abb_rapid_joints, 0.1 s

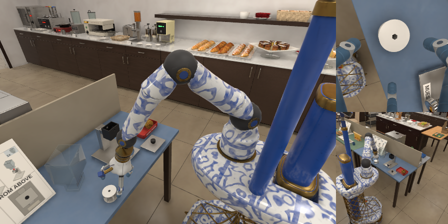R joints -52 46 -11 107 28 13 54, 435 353 78, 21 18 -96, 81 -58 7, 107, tips 0 -62 147, 54 30 147, -53 31 147. Torso joints 577. Base. Camera -39 641 761, 49 -69 -54, -81 -58 0
MoveAbsJ [-52.1,45.5,-10.6,107.4,28.3,13.1,53.7], vmax, fine, tool0;
g_MoveTo 107.4;
Set_thumb [0.0,-61.8,146.7];
Set_index [53.8,30.5,146.9];
Set_middle [-53.0,30.9,146.9];
Set_torso [576.9];
Set_base [0.0,0.0,0.0];

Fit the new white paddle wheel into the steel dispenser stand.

MoveAbsJ [-53.9,46.4,-10.7,105.9,29.0,13.1,55.2], vmax, fine, tool0;
g_MoveTo 107.7;
Set_thumb [0.0,-62.6,146.8];
Set_index [54.1,30.6,146.9];
Set_middle [-53.1,30.7,146.7];
